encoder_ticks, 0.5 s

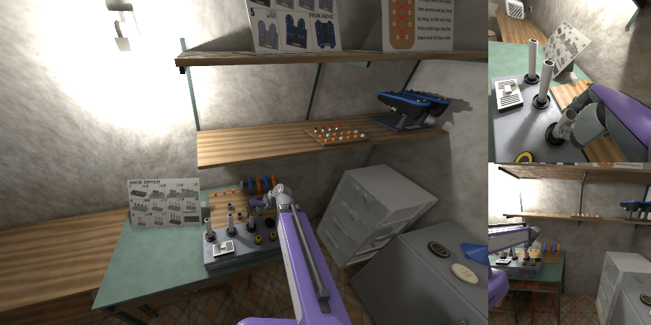R joints -2 85 13 38 -74 -51, 549 148 191, -25 15 -96, 62 79 -4, 18, tips 15 31 122, 24 64 123, 6 64 122, -8 29 64, -17 31 56. Torso joints 708. Base. Camera 43 174 922, 80 2 -60, 3 -100 0
2021,3012,13,2475,1201,1470,18,15,31,122,24,64,123,6,64,122,-8,29,64,-17,31,56,708,0,0,2048

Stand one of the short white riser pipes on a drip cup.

2021,2997,38,2485,1141,1367,3,16,43,118,23,59,122,6,60,121,-8,29,64,-16,31,58,708,0,0,2048
